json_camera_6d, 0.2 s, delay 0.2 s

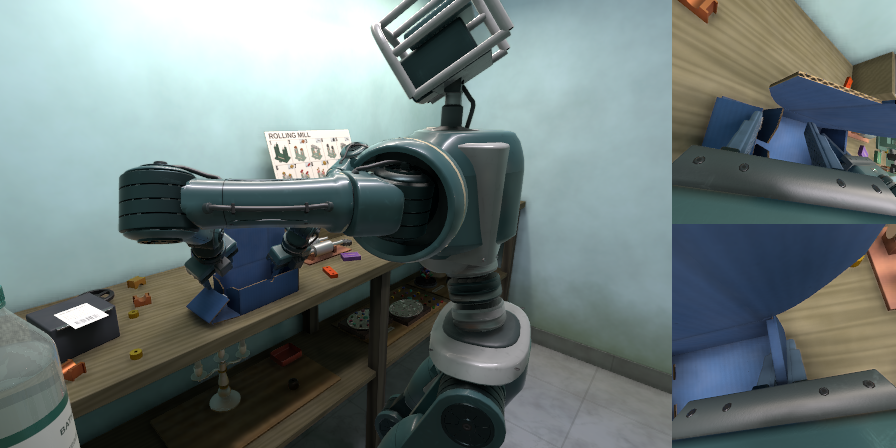R -164 146 1061, -41 70 59, 68 -20 71, 9. L -289 124 918, -14 51 85, 60 -64 48, 60. Base. Camera 449, 0 -96 -27
{"right": {"position": [-0.164, 0.146, 1.061], "rotation": [-0.610, -0.688, 0.393, 0.680, -0.200, 0.706], "gripper": 0.009}, "left": {"position": [-0.289, 0.124, 0.918], "rotation": [-0.787, -0.575, 0.222, 0.601, -0.637, 0.482], "gripper": 0.060}, "base": [0.000, 0.000, 0.000]}

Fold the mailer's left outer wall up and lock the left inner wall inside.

{"right": {"position": [-0.166, 0.149, 1.062], "rotation": [-0.596, -0.704, 0.385, 0.683, -0.193, 0.704], "gripper": 0.000}, "left": {"position": [-0.276, 0.137, 0.935], "rotation": [-0.708, -0.652, 0.272, 0.658, -0.468, 0.590], "gripper": 0.054}, "base": [0.000, 0.000, 0.000]}
